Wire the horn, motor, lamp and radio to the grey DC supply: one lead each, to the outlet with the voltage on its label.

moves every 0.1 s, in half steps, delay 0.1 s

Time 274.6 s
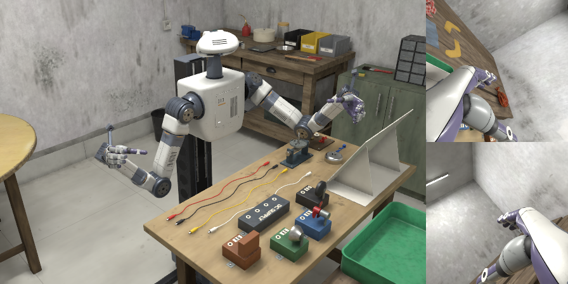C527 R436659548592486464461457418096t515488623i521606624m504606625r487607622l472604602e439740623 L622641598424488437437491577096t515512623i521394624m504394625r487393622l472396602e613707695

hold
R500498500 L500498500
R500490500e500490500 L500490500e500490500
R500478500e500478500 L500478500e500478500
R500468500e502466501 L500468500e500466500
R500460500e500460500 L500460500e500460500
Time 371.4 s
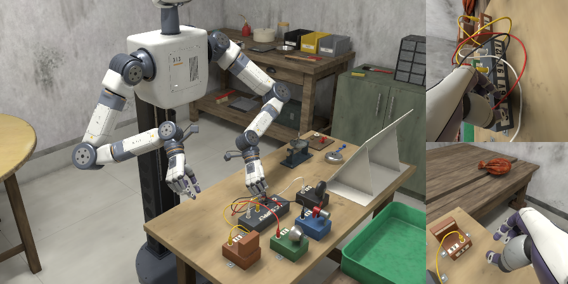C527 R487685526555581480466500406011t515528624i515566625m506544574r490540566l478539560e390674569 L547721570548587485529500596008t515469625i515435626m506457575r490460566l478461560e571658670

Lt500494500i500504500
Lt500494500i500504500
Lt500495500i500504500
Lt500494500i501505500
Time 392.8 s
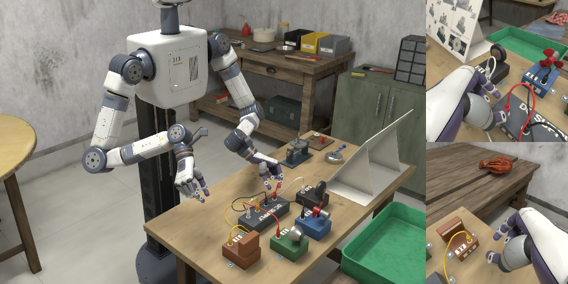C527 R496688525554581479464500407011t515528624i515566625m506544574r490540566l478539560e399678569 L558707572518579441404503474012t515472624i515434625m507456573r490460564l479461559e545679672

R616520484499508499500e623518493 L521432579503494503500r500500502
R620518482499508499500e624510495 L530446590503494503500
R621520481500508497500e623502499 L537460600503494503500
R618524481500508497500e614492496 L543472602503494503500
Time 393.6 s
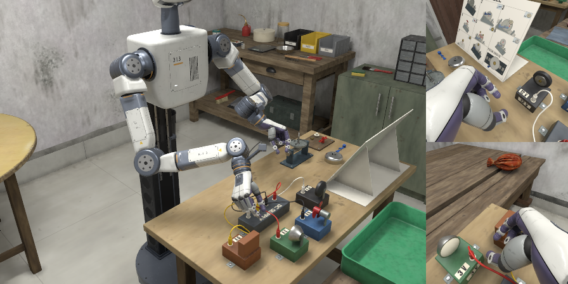C527 R542700517553579471453499412011t515528624i515566625m506544574r490540566l478539560e445678566 L570689607519581445405500467012t515472624i515434625m507456574r490460566l479461559e556669701

R545560485 L508488527501498501500
R527548490500504500500 L503494511
R514536491 L500498503
R510526493
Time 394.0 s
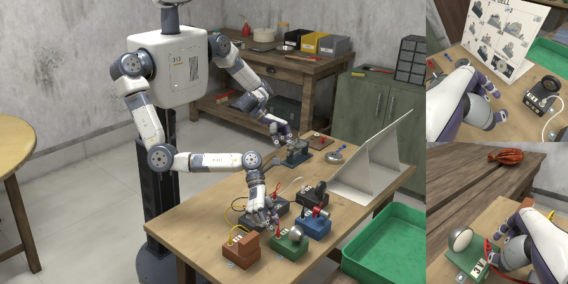C527 R551711514553579469450499413011t515529624i515566625m506544574r490540566l478539560e457675568 L572687611519582446406499466012t515472624i515434625m507456574r490460566l479461559e558666707

R508520494
R508514494
hold
hold
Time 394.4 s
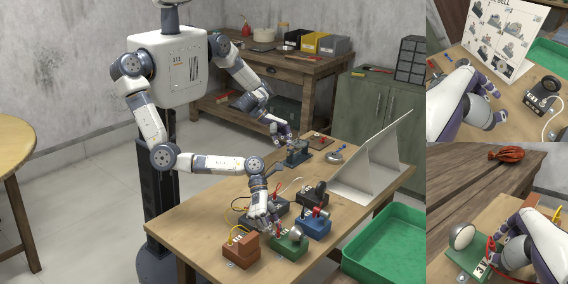C527 R553715513553579469450500413011t515529624i515566625m506544574r490540566l478539560e459674568 L572687611519582446406500466012t515472624i515434625m507456574r490460566l479461559e558666707

R500502500
hold
hold
Rt500505500i500496500
hold
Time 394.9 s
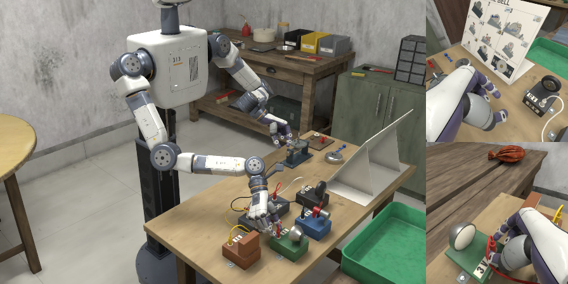C527 R553715513553579469450500413011t515529624i515566625m506544574r490540566l478539560e460674568 L572687611519582446406500466012t515472624i515434625m507456574r490460566l479461559e558666707

Rt500505500i500496500
Rt499505500i500496500
Rt500504500i501496500
Rt500500499i501496500
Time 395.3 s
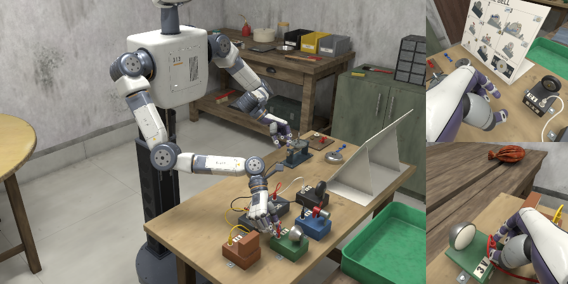C527 R553715513553579469450500413003t515534625i515561625m506544574r490540566l478539560e460674568 L572687611519582446406500466012t515472624i515434625m507456574r490460566l479461559e558666707

Rt500502499i500499500
Rt501511497i501491497m500499499r500500499l500500499
Rt502520494i503483493m500500497r500500497l501500497
Rt503524491i504478491
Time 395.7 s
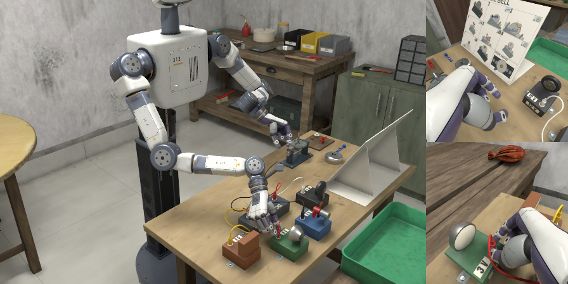C527 R553715513553579469450500413001t515535624i516559625m506544574r490540566l478539559e460674568 L572687611519582446406500466012t515472624i515434625m507456574r490460566l479461559e558666707

Rm500500497r500500497l501501497
R501502499497500500500m500500497r500500497
R501506499496500501500t502523491m500500497l500500498
R501508499496500501500m500500497r500500497l500500498
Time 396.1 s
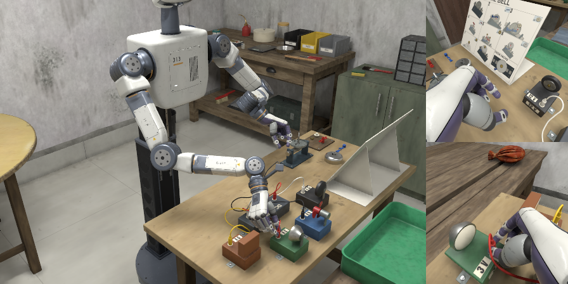C527 R553715513553579469450499413000t515537624i516558625m506544570r490540562l479540556e460674568 L572687611519582446406500466012t515472624i515434625m507456574r490460566l479461559e558666707

R501510499494500503500
R500514497m500500497r500501497l500501498
R499516499496502504500
R499518499496502504500m500500497l500501498
